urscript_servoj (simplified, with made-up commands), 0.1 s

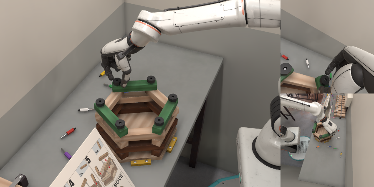R joints 4 5 102 -39 51 29, 653 -90 181, -1 0 -100, 84 -54 -1, 23, tips 21 36 177, 22 98 179, 9 61 105, -14 57 94, -31 55 84. Torso joints 404. Base. Camera 424 879 969, 11 -75 -65, -99 -15 0
servoj([0.0731, 0.0860, 1.7758, -0.6724, 0.8819, 0.5067])
rq_move(213)
set_thumb([0.021, 0.036, 0.177])
set_index([0.022, 0.098, 0.179])
set_middle([0.009, 0.061, 0.105])
set_ring([-0.014, 0.057, 0.094])
set_little([-0.031, 0.055, 0.084])
set_torso([0.404])
set_base([0.000, 0.000, 0.0000])

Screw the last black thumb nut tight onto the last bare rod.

servoj([0.0882, 0.0695, 1.7993, -0.6235, 0.8270, 0.4501])
set_thumb([0.022, 0.035, 0.177])
set_index([0.022, 0.097, 0.179])
set_middle([0.009, 0.062, 0.105])
set_little([-0.030, 0.056, 0.084])
set_base([0.000, 0.000, 0.0003])
